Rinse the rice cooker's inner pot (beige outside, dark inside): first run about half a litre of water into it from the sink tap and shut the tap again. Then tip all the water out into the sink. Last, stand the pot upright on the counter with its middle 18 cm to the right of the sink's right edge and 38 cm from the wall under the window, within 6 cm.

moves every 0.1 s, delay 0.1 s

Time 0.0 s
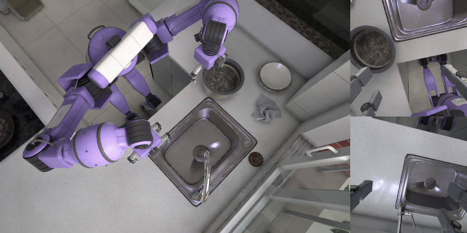C573 R473708284500600500573500568128e393673275 L532706366500600500427500432128e550679441

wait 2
R500501500e499498500 L500501500e500498501
Re498495500 Le500495502
Re498493500 Le499493504
Re498492500 Le499491504
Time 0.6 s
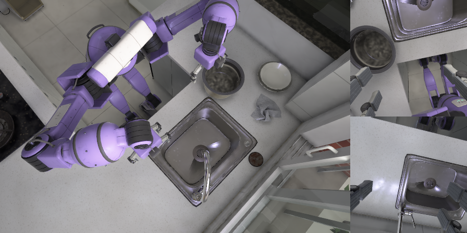C573 R473708284500600500573500568128e393672275 L532706366500600500427500432128e550678442

Re497490500 L500501500e499489505
Re496487500 Le499487505
R500501500e496486500 Le498486506
Re497486500 Le498485506
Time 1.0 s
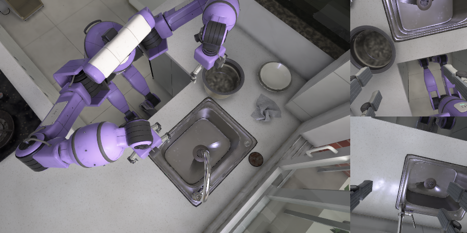C573 R473708284500600500573500568128e392667275 L532706366500600500427500432128e549673443

Re497485500 Le498485506
Re497484501 Le498484505
Re497485500 Le498484505
Re497484500 Le498483505
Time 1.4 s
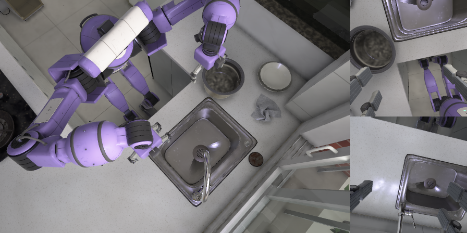C573 R473709284500600500573500568128e390660275 L532706366500600500427500432128e549666446

Re497483501 Le498482505
Re498485501 L500500500e498484504
Re498487501 L500499500e498486503
R500499500e499489501 Le498488503
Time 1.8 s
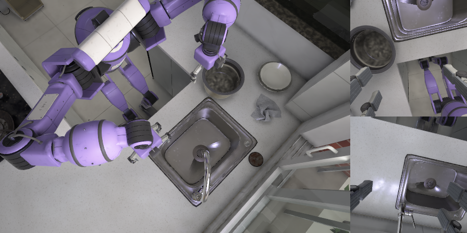C573 R473709284500600500573500568128e389653275 L532706366500600500427500432128e548659448

Re499492501 L500499500e499491502
Le499494502
hold
hold
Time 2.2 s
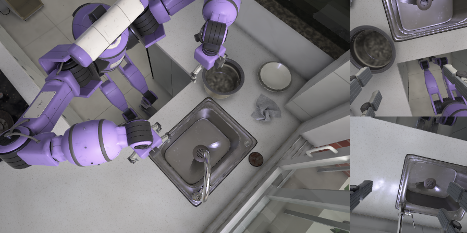C573 R473709284500600500573500568128e389650276 L532706366500600500427500432128e547654449

R499500501501500500460 L500499501500500500460
R499502508504500500460 L502500503500499500460
R498506518509500501460 L505502507499498500460
R497511534516500502500 L509505514498497501500
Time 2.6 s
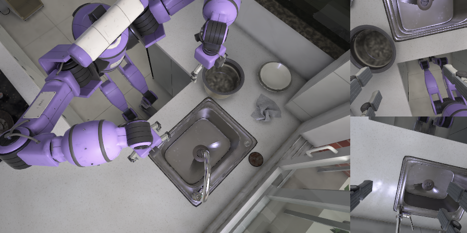C573 R473710286500600504573497568125e389650276 L532706367500600500427500431128e547655449

R496513549523501503460e502508496 L513508519498496501460
R498511557528503503460e502510495 L516509522498495501460
R501507558530505502460e502513494 L516509522498494501464
R505503555530508501460e500514494 L516510522498494502500
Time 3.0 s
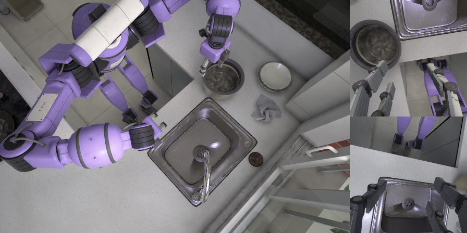C573 R472715308498592539576476561088e390654274 L538710375498600496432496427071e545660459

R510499551529512500460 L516510522498495502500
R516495544527515500460 L516510522498495501500
R521494537525517501471 L516510522498494501500
R526494529523520501500 L516510522498494501500
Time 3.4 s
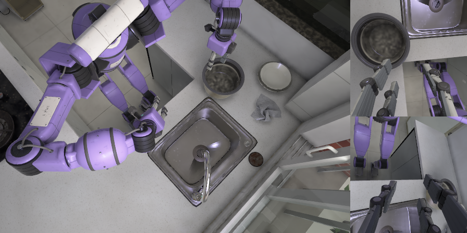C573 R478714329508569572584456532048e390660271 L546714385496600493439492422060e540666471

R530495521522522502500e498513496 L516511522498495501500
R533497512520524502500 L516511522498495501500
R535501505517526503500 L516511522498495501500
R535505497514527504500 L515512521498495501500
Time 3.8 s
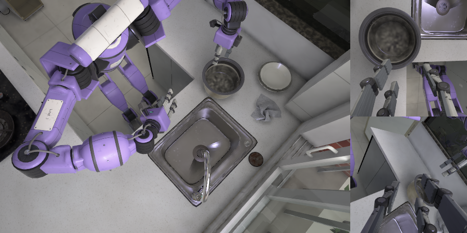C573 R492712337533545583589456488040e390666269 L553719395495599489445487417060e534672480

R535508489513528504500 L515513521498494501500e487511515
R534512482511528504500 L516513521498494501500e488510513
R532515477510529505500 L516513521498495501500e488509512
R528519471508529506500 L515514521498495501500e488508511
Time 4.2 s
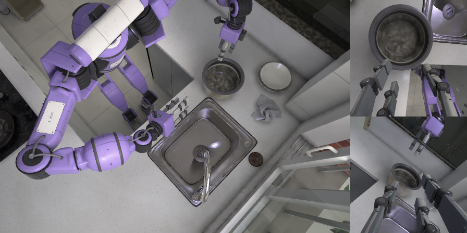C573 R507716331563534570578467446040e390672268 L560725404493599485453483413060e529676488

R525521466507530506500 L515514520498494501500e489507510
R521522461505530505500 L515514520498494501500e490507509
R516524458504530504500 L515516519498495501500
R510525454503531504500 L514517519499495500500
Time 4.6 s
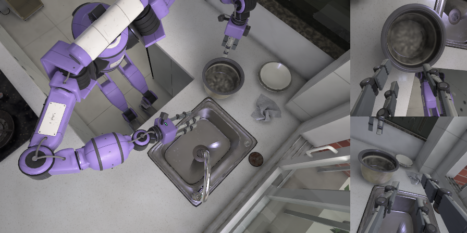C573 R516726316585535541549480415040e389675267 L567731413492598481461479410060e524679492

R504524451502531504500 L514518518499495500500
R499522449501531503500 L513520517498495501500
R494520448500531502500 L512522515498496501500
R487516447499530500500 L510522511499496500500
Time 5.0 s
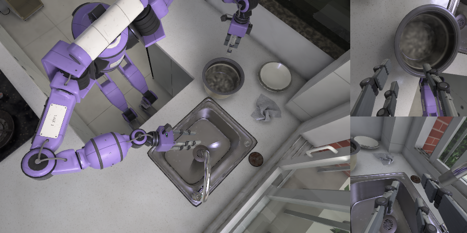C573 R517736295592538501507484401040e387680267 L573740420492597478468476408060e520681495

R482513447498530499500 L507521507499497500500e500504500
R479509453498528498500 L504518503499498500500e499505501
R480505461498524498500 L502515501
R484502472497517498500 L501510500
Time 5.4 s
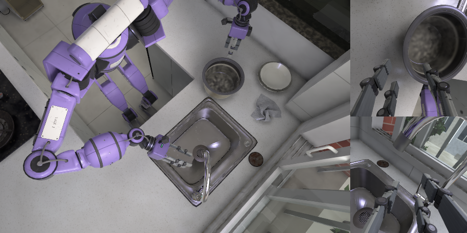C573 R509741274585537462466483407040e385686266 L576749423493597476471475408060e520682496

R490500483498510498500 L500506499
R495500492499505499500
hold
hold
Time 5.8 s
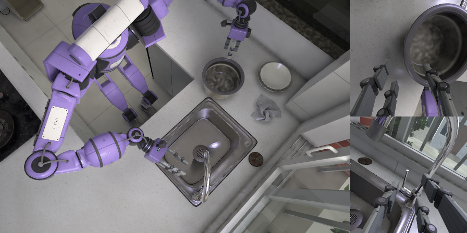C573 R505741267580534451454482413040e384688266 L576751422493597476471475408060e520681495

hold
L500507498
L500514495
L500522493
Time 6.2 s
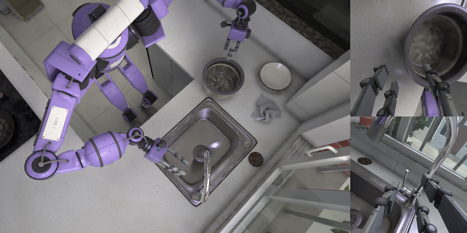C573 R505741268580534450454482413040e384688266 L576753422493597476471475408060e520681495

L499528492e508498494
L499531492
L499529492e513491489
L498526493e514487487
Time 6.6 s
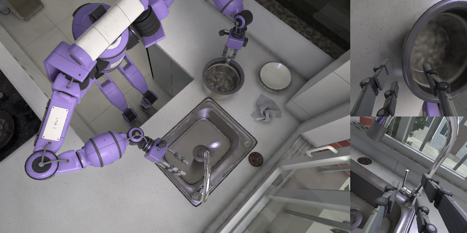C573 R505741268580534450454482413040e384688266 L576766418492597476471475408060e524680492

L498523494e513488487
L499517496e509491490
L499510498e505495494
Le502499498
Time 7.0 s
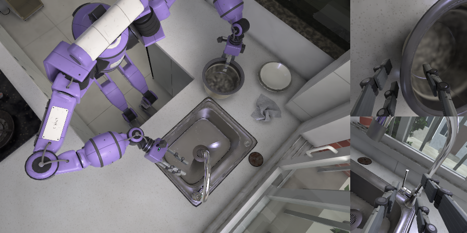C573 R505742267580534451454482413040e384688266 L575775416493597476471475408060e530675486

L500500500
hold
hold
L500500500500500500460
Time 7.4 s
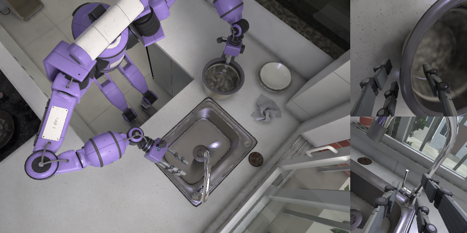C573 R505741267580534450454482413040e384688266 L575775416493597476471475408060e530674486

L500500500500500500460
L500500500500500500460
hold
hold
L500500500500500500460
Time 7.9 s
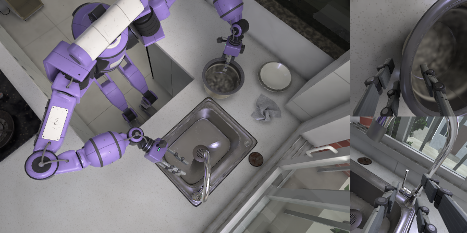C573 R505741268580534450454482413040e384688266 L575775416493597476471475408041e530674486

L500500500500500500468
hold
L500499500
L500496499
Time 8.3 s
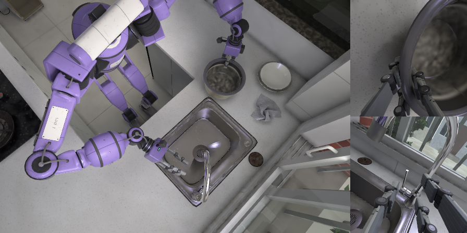C573 R505741268580534450454482413040e384688266 L575775416493597476471475408010e530674486

L500491499
L500483498
L499476497
L498471494
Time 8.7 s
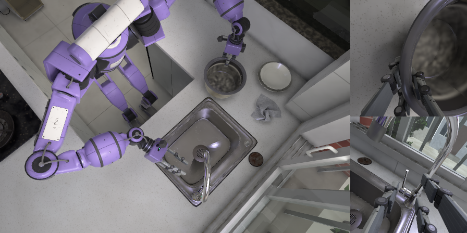C573 R505741267580534450454482413040e384688266 L575770415493597477471476407010e529674487

L497471491
L497478490
L497487492
L499494496
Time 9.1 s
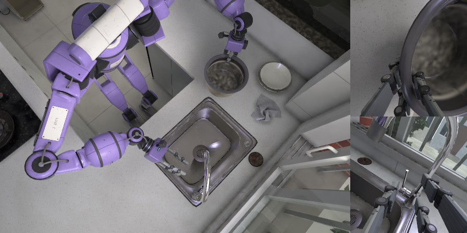C573 R505741267580534450454482413040e384688266 L574760412493597477471476407010e527674488

L500498499
hold
hold
R499500500500501500497 L497499492498499500500
L493499482498497500500
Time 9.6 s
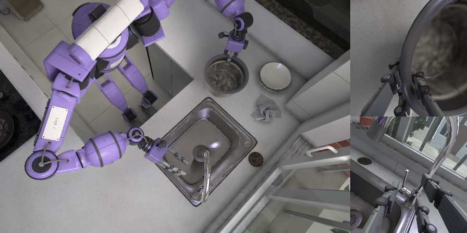C573 R505741268580534450454482413040e384688266 L574759411493597477471476407010e527674488

R500500500500500500500 L489499468499495500500
L485500455499494500500e519496481
L482500448499494500500e524497474
L480500447498493500500
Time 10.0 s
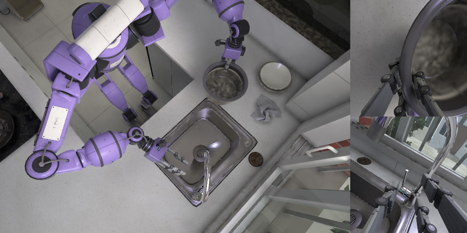C573 R505741268580534450453481413038e385688266 L569759398496597476478476405010e533672483

L480499446497493500500
L480500447498493500500
R500500500 L480501446498493500500
R501501499 L480501446498492500500e523492451
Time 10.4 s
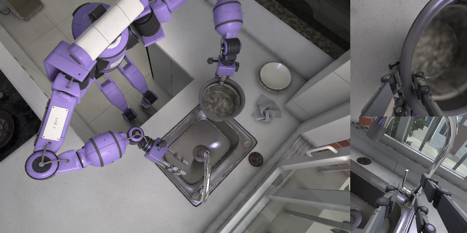C573 R505741268580534450453481413037e385688266 L561760378499597475487476404010e544669467

R504503498 L479501447498492500500
R508507495 L479501447498492500500
R516513490 L478504447498492500500
R524518486 L478506448498492500500e510497440
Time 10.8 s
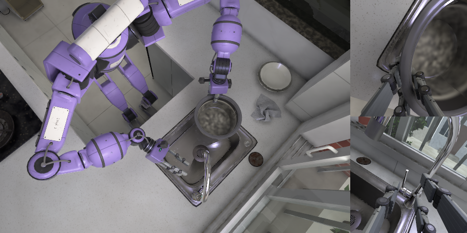C573 R507743266580534450453482413037e386689266 L550761351503597476501476403010e553666443

R528521484 L478511450498493501500
R528521483 L478518453498494501500
R529519483 L479531464499496500500
R529518483 L483542475e501522457
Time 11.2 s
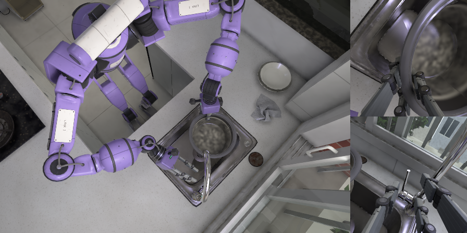C573 R518751259580534450453481413037e396695265 L540767329505597476513476404010e556667416

R528517483 L490547486498500500500e501524468
R527515484 L495545493
R524511487 L498538498
R520510489 L500530500
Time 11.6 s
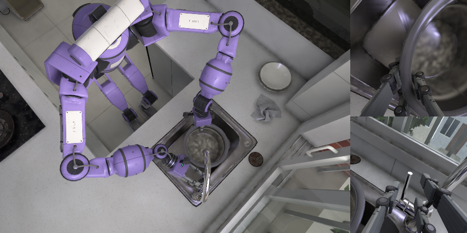C573 R531759251580534450453482413037e407702266 L534787321506597476514476404010e556677399

R516508491 L501520501
R512505492 L502511501
R508503495 L501504501
R504502498
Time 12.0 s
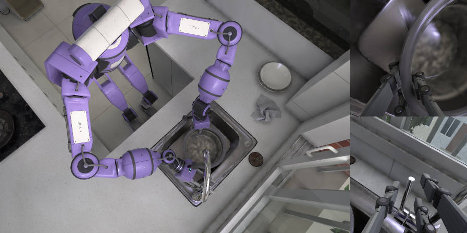C573 R538763247580534450454482413037e413705267 L534797321506597476514475404010e556684397

R501501499
R500500499
hold
hold
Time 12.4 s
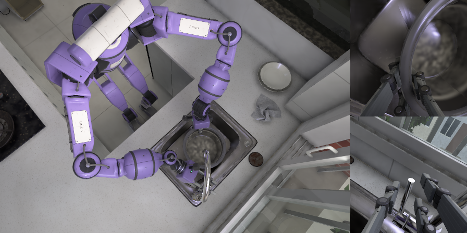C573 R539763246580534450453482413037e414706267 L534797321506597476514475404010e556684397

R500499501500500500463
hold
R500500500
hold
hold
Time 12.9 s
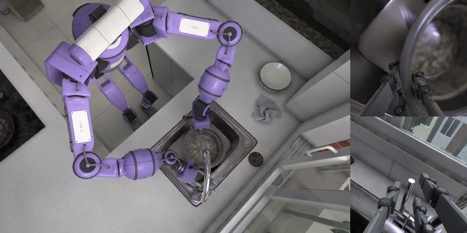C573 R539763246580534450453482413032e414706267 L534797321506597476514475404010e556684397

hold
hold
hold
hold
R496500500496500499500
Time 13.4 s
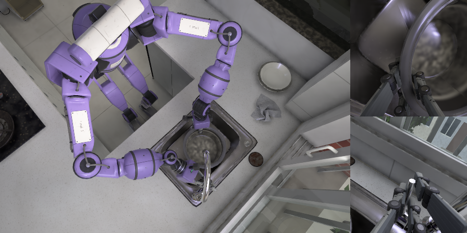C573 R540763246580534450453483413010e414706267 L534797321506597476514475404010e556684397

R493501503494500496500
R490502506491500493500
R487503509490500492500
R486505510489501492500e492521504
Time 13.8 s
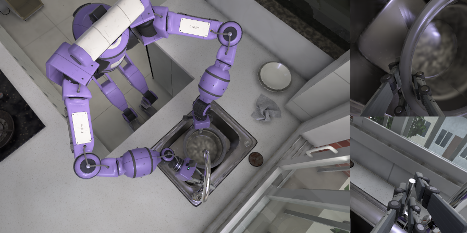C573 R537763248583520448452478415010e412712268 L534797321506597476514475404010e556684397

R486506510490501491500e495520505
R486508510491501491500e494524507
R486510510492501491500e495525508
R487510508495500493500
